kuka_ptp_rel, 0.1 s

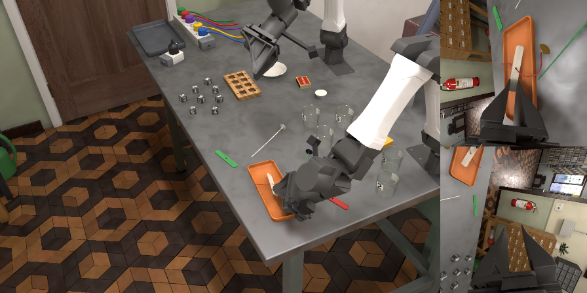R joints 41 7 99 11 102 79, 452 47 235, 79 41 -45, 24 46 85, 30. L joints -12 19 126 -1 54 66, 474 254 29, 60 -47 -65, -64 20 -74, 14. Camera 748 987 828, -15 -75 -64, -96 26 -9

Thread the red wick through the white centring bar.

L: GRIP(26.7)
